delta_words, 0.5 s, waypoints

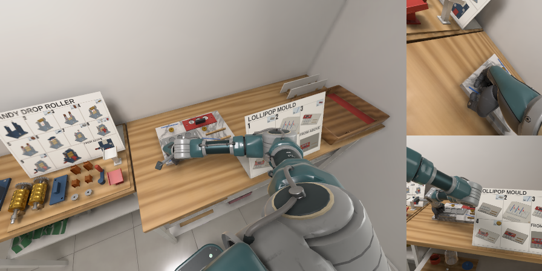R -150 684 398, 2 100 0, -67 1 74, 5, tips 17 32 106, 18 61 108, 6 44 75, -10 40 66, -21 39 60. Base. Head -34 51. Camera 700, 0 78 63, 100 0 0

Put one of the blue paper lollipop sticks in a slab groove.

R down 1 tipaway 0 close 5t500505500i501492500m499500500r499500500l500500500 B500500500
